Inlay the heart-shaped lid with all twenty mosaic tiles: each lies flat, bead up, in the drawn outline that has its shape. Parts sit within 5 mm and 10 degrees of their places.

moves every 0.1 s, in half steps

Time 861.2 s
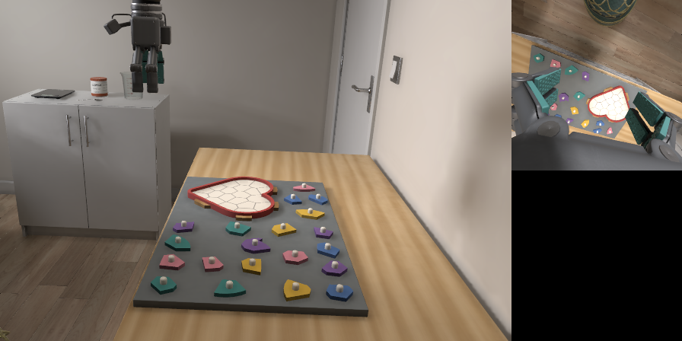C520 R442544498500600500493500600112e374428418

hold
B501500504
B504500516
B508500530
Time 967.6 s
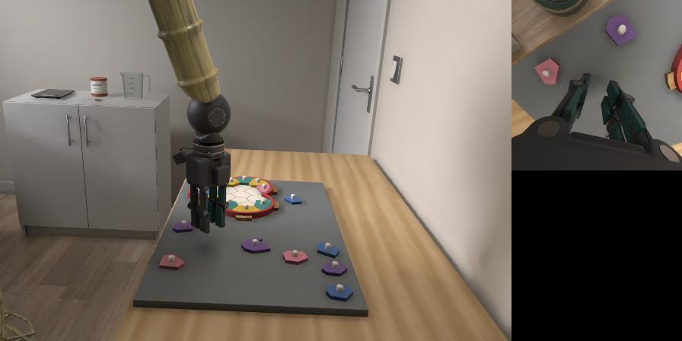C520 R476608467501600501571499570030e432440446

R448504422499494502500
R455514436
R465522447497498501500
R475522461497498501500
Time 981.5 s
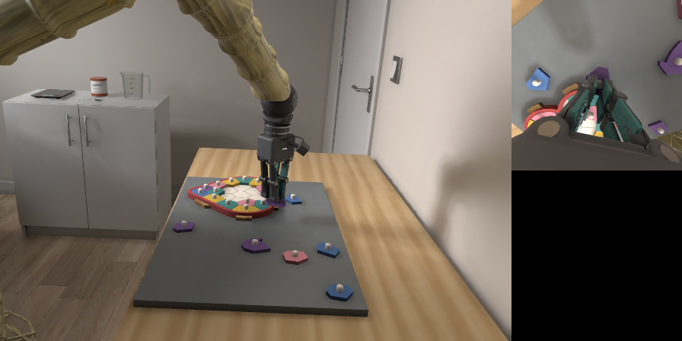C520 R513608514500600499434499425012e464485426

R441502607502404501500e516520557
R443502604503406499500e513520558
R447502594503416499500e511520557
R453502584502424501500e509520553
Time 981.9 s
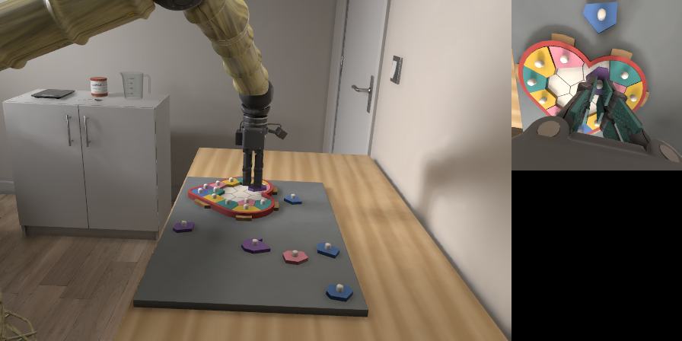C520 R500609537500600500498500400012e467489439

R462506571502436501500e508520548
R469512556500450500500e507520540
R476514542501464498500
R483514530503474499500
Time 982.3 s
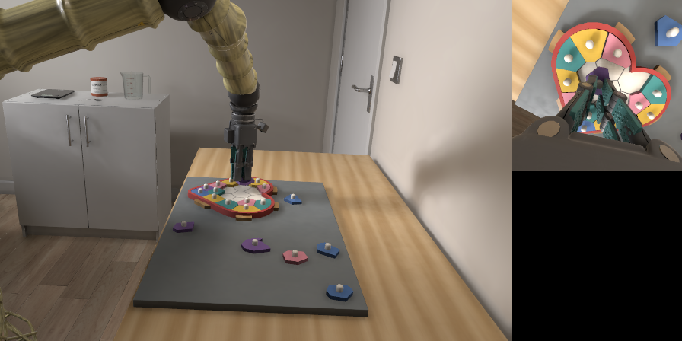C520 R493611550500600499538499407012e468493449

R491510518502484501500
R496508507500492500500
R498506503
R499504502
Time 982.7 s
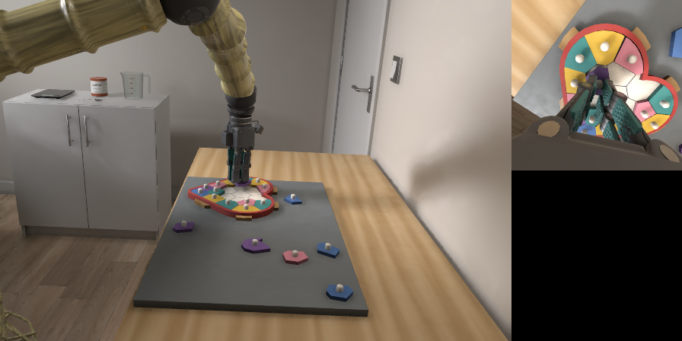C520 R492613552500600500546500411012e468495451

hold
R499500497
hold
hold
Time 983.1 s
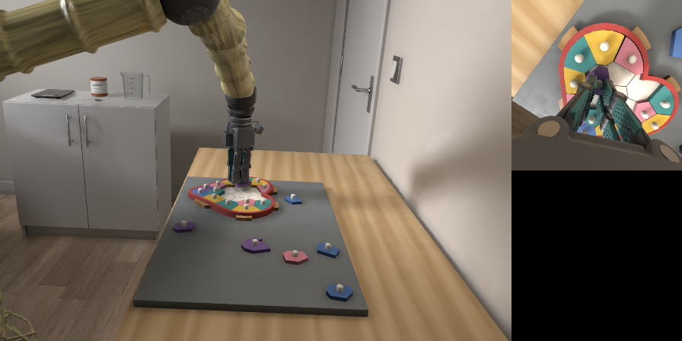C520 R492613552500600500545500411012e468495451

R500500500
R503500499500498500500
R501506498
R500510500
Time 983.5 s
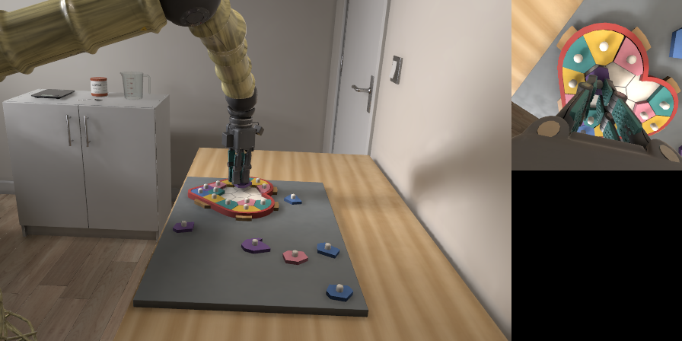C520 R492614552500600500546500411012e469495451

R500510504
R500508507
hold
R499502502500500500510
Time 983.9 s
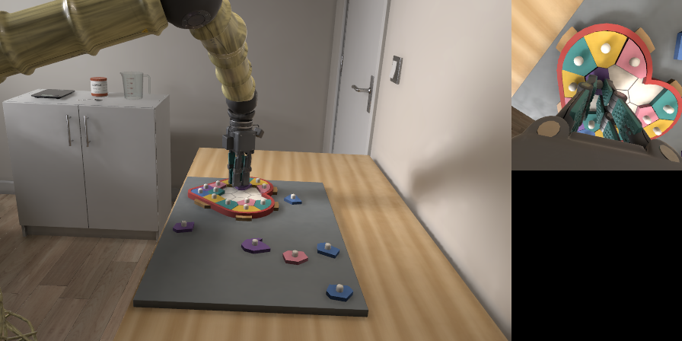C520 R492616553500600500546500411012e469496452

R499500502500500500506
R498500503
hold
R499496502
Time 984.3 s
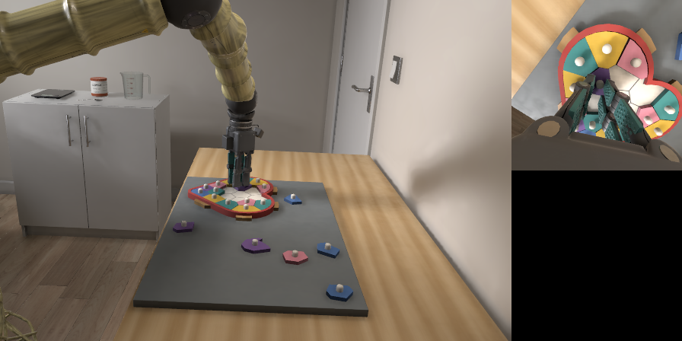C520 R492616553500600500546500411018e469496453

R500484500
R501472498500500500512
R508472495
R517478492e501500484
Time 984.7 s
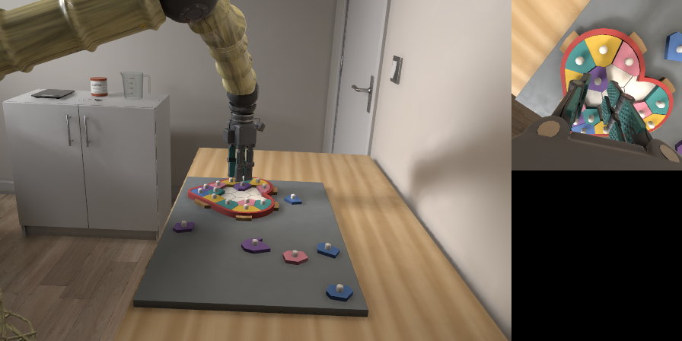C520 R494611552500600500546500411030e468494451

R537482483e504508479
R557484475
R573488468500502500500
R580494464
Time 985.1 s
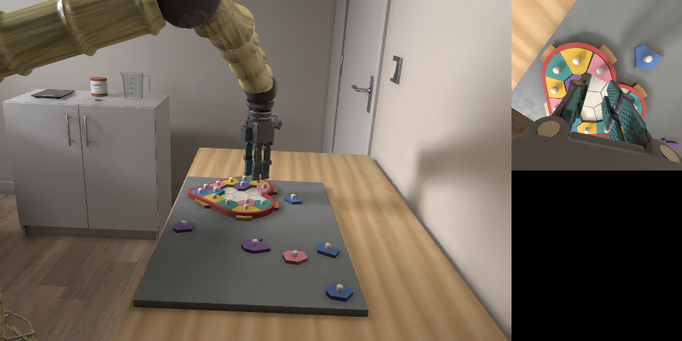C520 R507608546500600500546500411030e469496446

R582500465
R573506468e508526484
R562516471e509528487
R548524476e509528494
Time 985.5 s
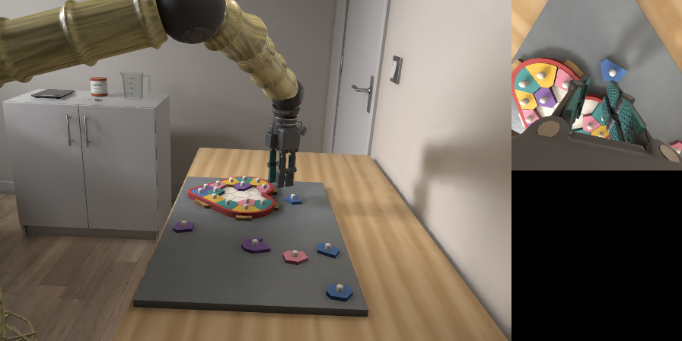C520 R522610539499600500546500411030e471501443

R534524484501502498500
R524520489
R515514495
R506508499
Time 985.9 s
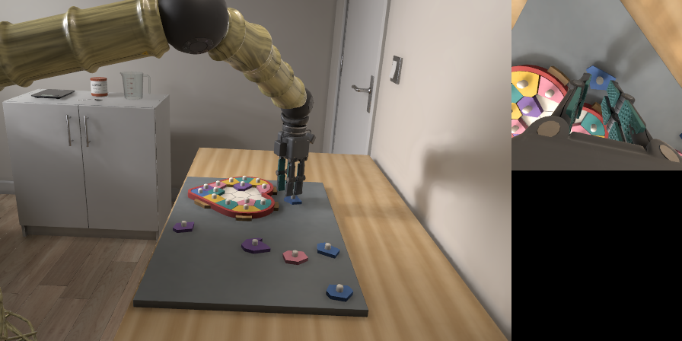C520 R527614537500600500545500411030e472505443

hold
R500500500
R499498502
hold
R499500502
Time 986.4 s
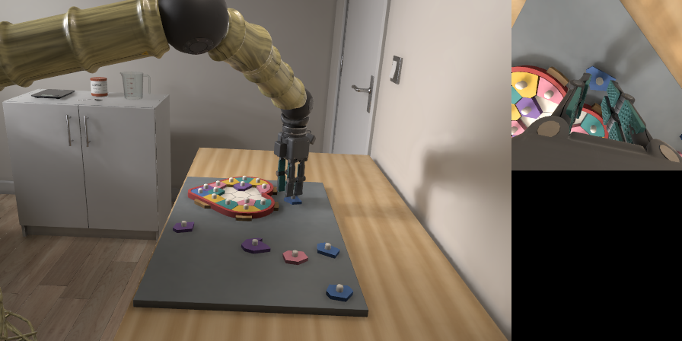C520 R527615537500600500545500411030e472505443

R498508499
R498516499
R498518499
R498512499
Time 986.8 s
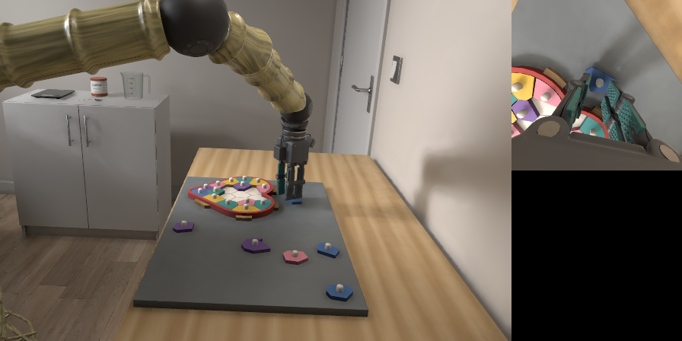C520 R527618537500600500545500411030e472507443

R500506500
R499500502
hold
R500498500500500500492
